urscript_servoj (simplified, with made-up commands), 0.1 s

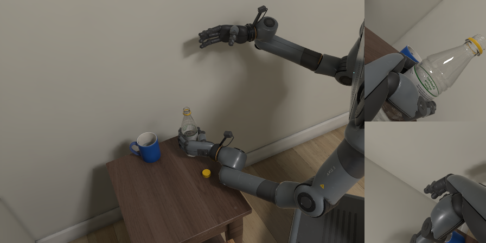R joints 5 21 9 102 -83 45 -153, 579 -172 384, 20 98 9, 98 -20 -1, 96, tips 17 -13 122, 29 106 124, 6 107 125, -18 107 121. L joints 15 11 -29 60 -133 -25 -117, 650 11 96, 66 -75 0, -75 -66 -1, 26, tips 16 -22 123, 26 -69 124, 6 -61 125, -14 -67 121. Torso joints 513. Camera 204 855 987, 36 -66 -66, -92 -38 -13
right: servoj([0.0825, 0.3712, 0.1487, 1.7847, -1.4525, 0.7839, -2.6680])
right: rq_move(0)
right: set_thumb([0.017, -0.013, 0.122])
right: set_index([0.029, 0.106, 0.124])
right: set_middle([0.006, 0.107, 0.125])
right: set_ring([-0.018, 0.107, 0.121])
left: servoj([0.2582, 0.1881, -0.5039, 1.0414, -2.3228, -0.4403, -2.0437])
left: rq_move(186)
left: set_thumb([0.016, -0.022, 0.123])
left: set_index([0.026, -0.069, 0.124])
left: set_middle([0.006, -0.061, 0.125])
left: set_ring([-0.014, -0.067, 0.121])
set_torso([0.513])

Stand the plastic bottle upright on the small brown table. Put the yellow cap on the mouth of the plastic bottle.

right: servoj([0.0818, 0.3710, 0.1489, 1.7858, -1.4524, 0.7840, -2.6680])
left: servoj([0.2634, 0.1882, -0.5088, 1.0281, -2.3259, -0.4471, -2.0361])
left: rq_move(225)
left: set_thumb([0.018, -0.039, 0.120])
left: set_index([0.025, -0.060, 0.123])
left: set_middle([0.006, -0.054, 0.123])
left: set_ring([-0.014, -0.065, 0.120])
